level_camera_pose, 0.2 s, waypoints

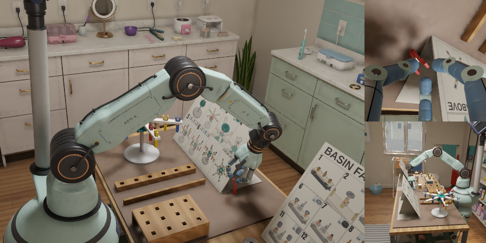R 243 815 1104, -27 94 19, -40 -29 87, 22, tips 0 -19 147, 16 10 147, -16 10 147. Base. Camera 910, 3 48 88, 100 -6 0
R561704526473594519460471587022t500500500i500500500m500500500 B500500500

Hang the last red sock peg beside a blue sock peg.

R560708526473594520459470586022t500501500i500499500
